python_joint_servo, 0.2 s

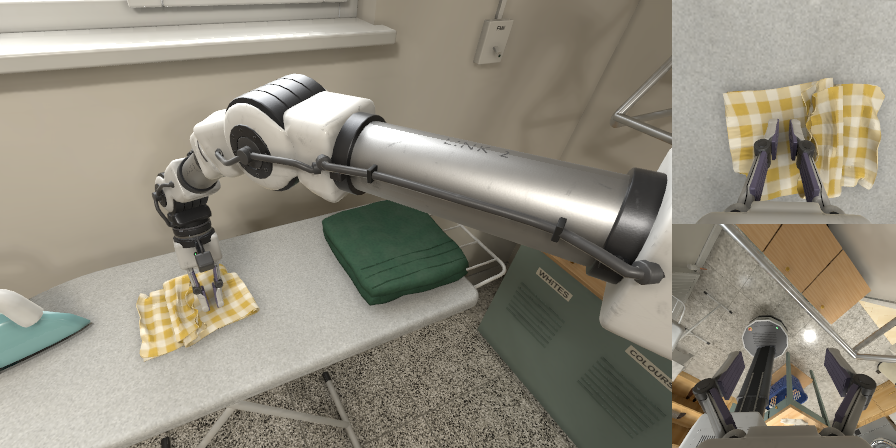R joints 154 0 88 0 -66 0, 565 -247 1329, 0 0 -100, 0 -100 0, 96. L joints 94 75 43 -15 -66 -19, 199 801 904, -25 -24 -94, -73 68 2, 13. Torso joints 810. Camera -125 451 1461, 72 24 -64, 35 -94 4
right.servo_j([2.687, 0.005, 1.530, -0.003, -1.157, -0.001])
right.gripper.move(0.096)
left.servo_j([1.632, 1.302, 0.752, -0.254, -1.153, -0.331])
left.gripper.move(0.013)
torso.move(0.810)

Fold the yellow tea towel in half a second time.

right.servo_j([2.690, 0.003, 1.533, -0.002, -1.157, -0.001])
left.servo_j([1.581, 1.286, 0.735, -0.195, -1.149, -0.357])
